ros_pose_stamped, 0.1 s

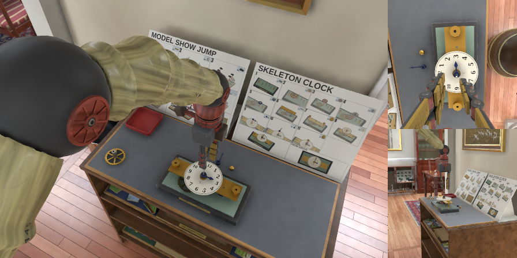R 654 -53 179, 2 0 -100, -100 2 -2, 28. Base. Camera 200 -225 895, 58 27 -77, 44 -90 1
pose: {position: {x: 0.6542, y: -0.0530, z: 0.1788}, orientation: {x: -0.701, y: 0.713, z: -0.008, w: 0.007}}
gripper: {position: 0.0284}
base: {forward: 0.0000, left: 0.0000, turn_left: 0.000}

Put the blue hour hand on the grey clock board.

pose: {position: {x: 0.6438, y: -0.0521, z: 0.1625}, orientation: {x: -0.701, y: 0.713, z: -0.004, w: 0.003}}
base: {forward: 0.0001, left: 0.0000, turn_left: 0.000}
